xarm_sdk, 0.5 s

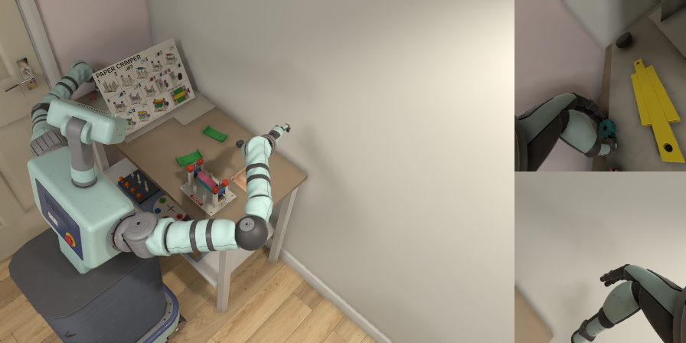R 648 -238 313, 47 7 -88, 87 13 48, 81, tips 13 -10 103, 18 89 104, 3 90 105. L 505 701 19, 0 0 -100, -82 -57 -1, 36, tips 13 -15 104, 20 -64 106, 6 -63 105. Base. Camera -184 -788 1363, 50 38 -78, 68 -73 9
right.set_servo_cartesian([647.5, -237.5, 313.4, 151.4, 0.2, 98.6])
right.set_gripper_position(850)
right.move_thumb(12.6, -10.4, 103.3)
right.move_index(17.8, 89.0, 104.3)
right.move_middle(3.4, 89.6, 105.3)
left.set_servo_cartesian([504.7, 700.7, 19.1, -179.7, 0.1, -55.2])
left.set_gripper_position(377)
left.move_thumb(12.9, -15.4, 104.2)
left.move_index(19.8, -64.0, 105.6)
left.move_middle(5.8, -63.5, 105.0)
base.move(0.0, 0.0, 0.0)

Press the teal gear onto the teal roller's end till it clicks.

right.set_servo_cartesian([647.6, -237.4, 313.3, 151.4, 0.1, 98.6])
left.set_servo_cartesian([504.7, 699.4, 19.7, -179.7, 0.1, -55.2])
left.set_gripper_position(292)
left.move_thumb(12.9, -20.4, 104.2)
left.move_index(19.8, -58.0, 105.6)
left.move_middle(5.8, -58.5, 105.0)
base.move(-0.1, -0.1, 0.0)
